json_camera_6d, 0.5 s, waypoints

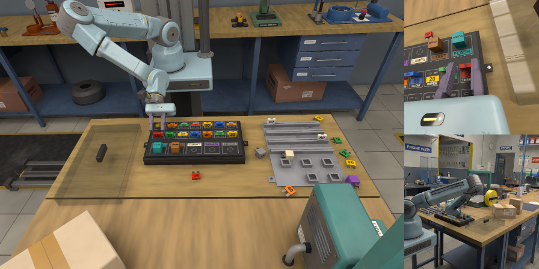R -174 -24 871, 0 94 -33, -100 2 4, 29. Base. Camera 1485, -5 -75 -66
{"arm": {"position": [-0.174, -0.024, 0.871], "rotation": [-0.042, -0.331, -0.943, -0.999, 0.017, 0.038], "gripper": 0.029}, "base": [0.000, 0.000, 0.000]}

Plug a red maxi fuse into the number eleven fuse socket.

{"arm": {"position": [-0.154, -0.019, 0.836], "rotation": [-0.101, -0.048, -0.994, -0.976, 0.198, 0.090], "gripper": 0.034}, "base": [0.000, 0.000, 0.000]}
